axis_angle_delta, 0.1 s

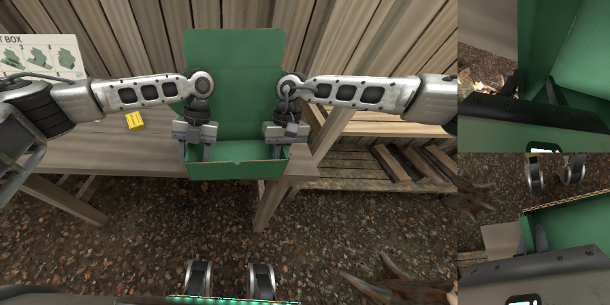R 405 -134 849, -34 -3 -94, -8 100 0, 9. L 389 117 861, -37 15 -92, 2 -99 -17, 52. Base. Head 3 48. Camera 118 3 1209, 66 3 -75, 4 -100 0

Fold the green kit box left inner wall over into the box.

right position: -0.1 -0.1 -0.2; rotation: -0.21 0.95 -0.24 1.3; gripper: 0.0
left position: -0.2 0.5 -0.1; rotation: -0.91 -0.28 0.31 0.1; gripper: 4.0
base: 0.0 0.0 0.0
